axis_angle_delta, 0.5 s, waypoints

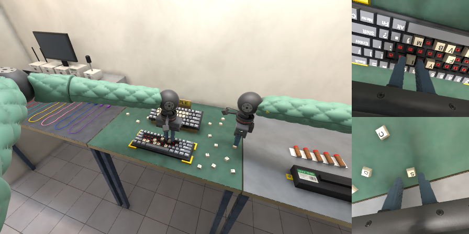R 702 -185 48, 0 0 -100, 97 -26 0, 28. L 669 131 48, 0 0 -100, 17 99 0, 19. Camera 150 14 572, 79 13 -60, 16 -99 0

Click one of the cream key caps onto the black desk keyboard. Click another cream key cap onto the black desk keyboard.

right position: 0.1 -0.1 -2.4
left position: 0.0 0.0 -0.2; gripper: 0.0
